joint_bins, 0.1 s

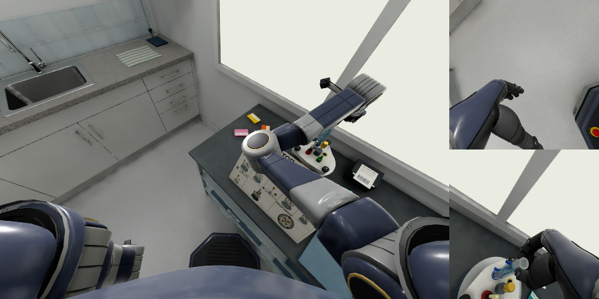R joints -22 70 70 87 -61 -70 -9, 558 -417 1124, 2 0 -100, 65 -76 2, 15, tips 15 31 124, 24 59 125, 7 62 125, -10 42 56, -22 42 51. L joints 96 17 0 23 -6 -35 -33, 29 468 594, -38 -44 -81, -38 -72 57, 96, tips 15 12 123, 21 -106 124, 4 -106 125, -13 -107 122, -28 -104 102. Torso joints 720. Base. Camera 105 4 1570, 57 2 -82, 4 -100 0

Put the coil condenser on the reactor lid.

128 127 129 128 129 129 128 0 128 128 128 128 128 128 128 128 128 128 128 128 128 128 128 128 128 128 128 128 128 128 255 128 128 128 128 128 128 128 128 128 128 128 128 128 128 128 128 128 128 128
